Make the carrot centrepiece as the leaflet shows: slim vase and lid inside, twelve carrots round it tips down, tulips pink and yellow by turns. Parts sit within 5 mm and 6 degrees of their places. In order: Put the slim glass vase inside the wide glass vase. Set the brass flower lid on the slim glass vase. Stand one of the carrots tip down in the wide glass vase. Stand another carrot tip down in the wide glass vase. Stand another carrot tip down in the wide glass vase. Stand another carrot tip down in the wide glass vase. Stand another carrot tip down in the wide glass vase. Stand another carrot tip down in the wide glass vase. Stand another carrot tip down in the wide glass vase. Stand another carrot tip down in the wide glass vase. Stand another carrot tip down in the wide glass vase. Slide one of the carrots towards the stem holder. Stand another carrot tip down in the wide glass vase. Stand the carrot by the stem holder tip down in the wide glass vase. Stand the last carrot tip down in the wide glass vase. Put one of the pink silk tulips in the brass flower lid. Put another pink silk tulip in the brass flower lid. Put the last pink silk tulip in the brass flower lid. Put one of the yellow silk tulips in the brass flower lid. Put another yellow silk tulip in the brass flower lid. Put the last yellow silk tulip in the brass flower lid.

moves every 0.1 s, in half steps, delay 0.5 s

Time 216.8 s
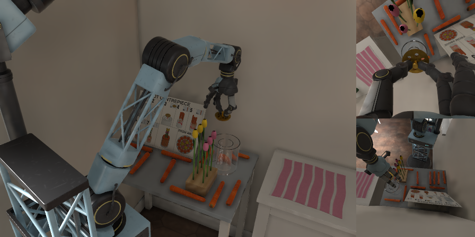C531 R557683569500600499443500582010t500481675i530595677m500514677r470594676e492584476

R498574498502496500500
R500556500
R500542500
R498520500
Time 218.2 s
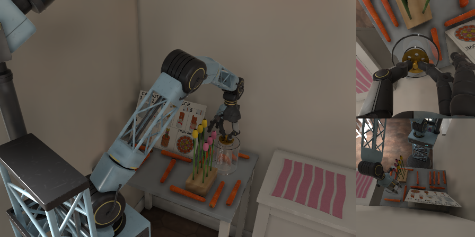C531 R564717572500600500437500578010t500481675i530595677m500514677r470594676e506597485

R500510500
R500510500
R500508500
R500508500
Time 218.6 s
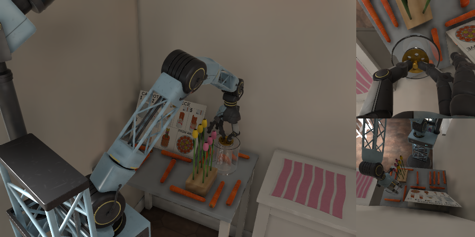C531 R564719572500600500437500578010t500481675i530595677m500514677r470594676e506598486

hold
hold
R500504500500500500500t500506498m500491497
Rt500500501m500499500
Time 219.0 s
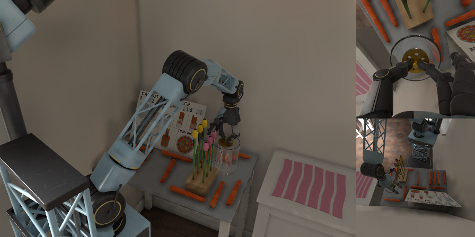C531 R563721572500600500437500578010t500481675i530595677m500514677r470594676e507599486

R500502500t500499500m500501500
Rt500499500
Rt500499500
Rt500498500i500502499m500501500r500502499
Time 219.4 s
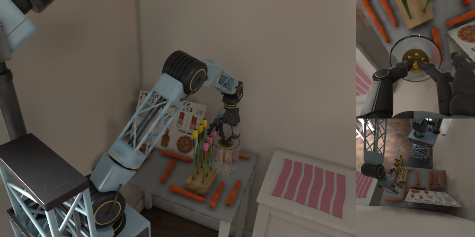C531 R564722572500600500437500578010t500481675i530595677m500514677r470594676e507599486

Rt500494500i500506497m500506500r500506498
Rt500491500i500517491m500509500r500518491
Rt500490501i500517490m500510500r500518490
Rt500491501i500516490m500508500r500516490
Rt500493501i500513490m500506501r500514489
R500500498t500498500i500512490m500501500r500512491
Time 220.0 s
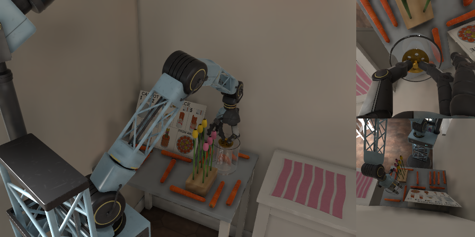C531 R564722572500600500437500578015t500479675i530596676m500517678r470596675e507599486

Rt500506499i500505496m500490498r500504497
R500498500t500512497i500494504m500482495r500493505
R500486500t500514496i500492506m500480493r500491507
R498466500t500512497i500492506m500485495r500493506
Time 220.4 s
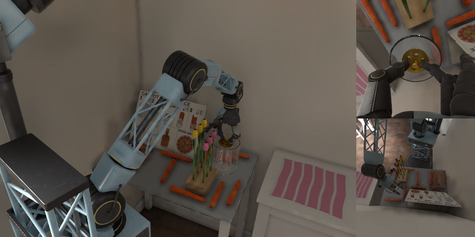C531 R564722572500600500437500578032t500471675i530616664m500527677r470616664e507599486

R500452500t500494503i500509493m500512505r500513489
R500454500t500492503i500510492m500515505r500515488
R500468500t500491503m500516505r500511491
Rt500496501m500505501r500504496
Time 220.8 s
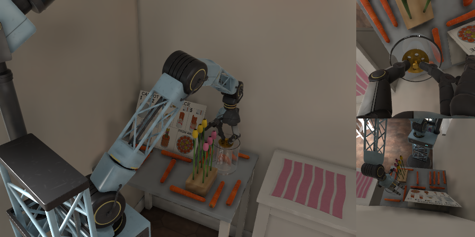C531 R564721572500600500437500578012t500479673i530616664m500514674r470613667e506598486

Rt500499500m500499499
Rt500501500
hold
R490494500500498500500t500498500m500502500r500503497
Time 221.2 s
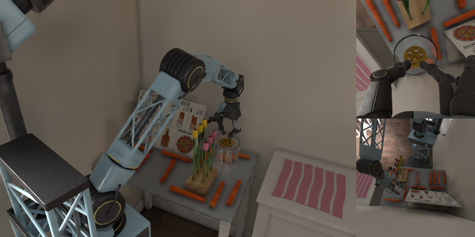C531 R563713572500600500437500578025t500475676i530623659m500524678r470623659e504596484

R470486503500496500500m500502500r500503497
R438472507500490500500
R408460508500484500500r500503497
R386460512500480500500r500503497
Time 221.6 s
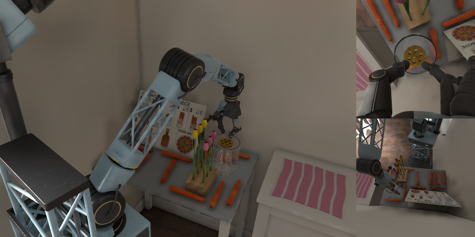C531 R563712572500600500437500578029t500473676i530624657m500525678r470621660e504595484

R373476514500476500500
R375512514498474500500r500506494
R384548510498474500500
R400580509498476502500
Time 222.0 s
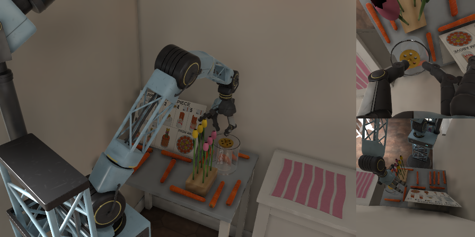C531 R552707573500600500432500573033t500471676i530624657m500527678r470619662e498590482

R414600509500478502500
R426612507500478502500r500506495
R428616506500478500500r500503497
R432612508500480500500r500503497
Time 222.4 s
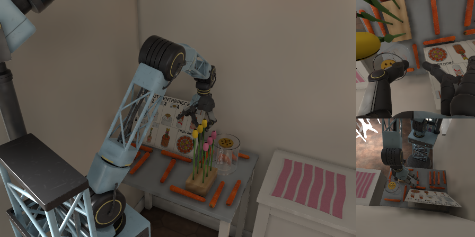C531 R529707575501600500421501562033t500471676i530625657m500527678r470618662e489584480

R434604505502482500500r500503497
R448584503502484502500
R462556503502488502500
R480530501
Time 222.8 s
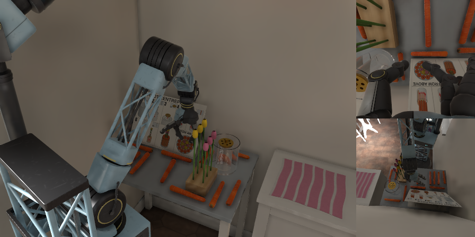C531 R511728576500600499412500548033t500471676i530625657m500527678r470621661e488587487

R492512499500498500500
hold
hold
hold
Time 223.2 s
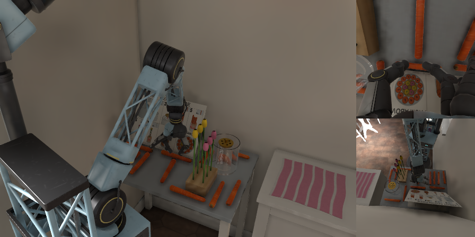C531 R499748577500600500407500536033t500471676i530625657m500527678r470624657e489594497

R500520500t500498500m500501500
R500540498
R499550496
R499546496502498500500m500501500
